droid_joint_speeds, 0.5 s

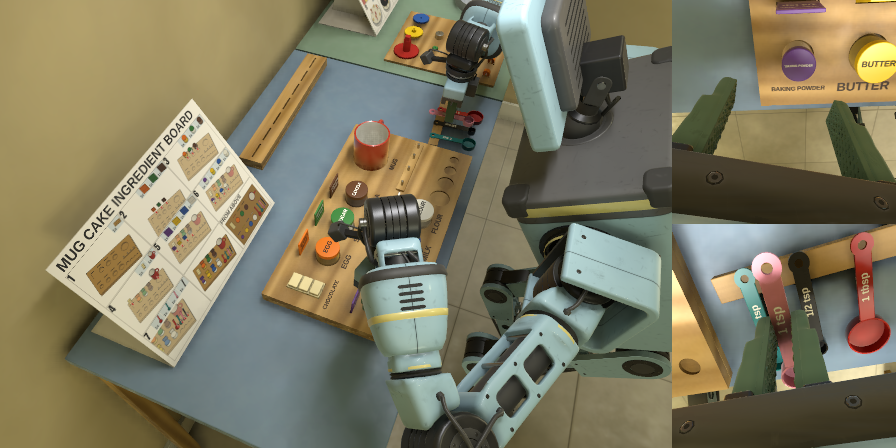R joints 114 58 -67 134 -83 105 -105, 376 -239 69, 0 -1 -100, 2 -100 1, 13. L joints 128 72 -67 130 110 -110 45, 367 325 146, 0 0 -100, -28 -96 0, 70. Torso joints 324. Base. Camera 277 747 941, 22 -54 -81, -93 -37 -1

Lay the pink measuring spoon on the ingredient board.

[0.35, -0.69, -0.38, -0.21, 0.04, -0.18, 0.57, 1.00, 0.00, 0.00, 0.00, 0.00, 0.00, 0.00, 0.00, 0.37, 0.000, 0.000, 0.000, 0.000]
